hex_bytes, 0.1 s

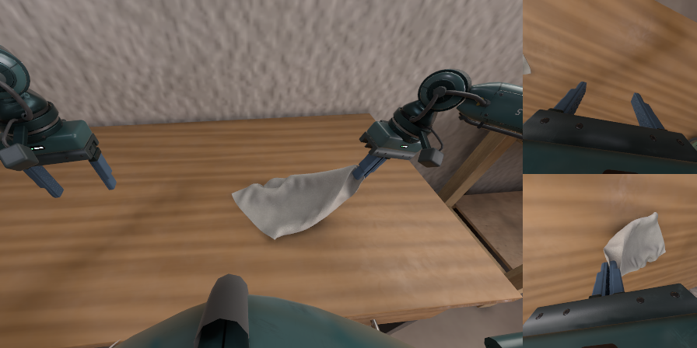R 222 357 362, -35 94 3, -91 -33 -25, 3. L -329 312 284, 0 100 0, -98 0 -21, 81. Base. Head -7 45. Camera 1295, 0 70 71, 100 0 0

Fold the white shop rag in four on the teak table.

7E38B075284D80E81FF40800800800800800800426800800800800800
